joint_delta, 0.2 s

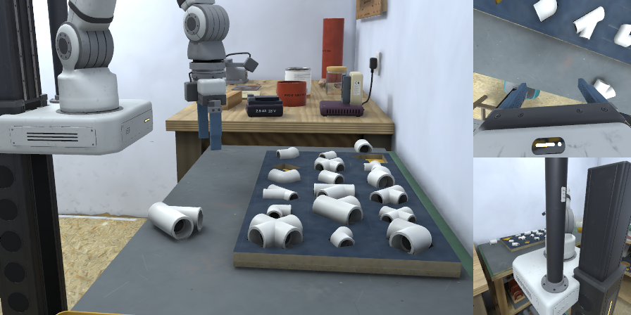R joints 34 25 124 1 30 -58, 412 -236 141, 0 1 -100, 39 -92 -1, 105. Torso joints 550. Base. Camera 606 -1231 349, -13 96 -24, 99 13 -1

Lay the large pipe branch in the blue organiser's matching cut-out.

R522509491493496679500 B500500500
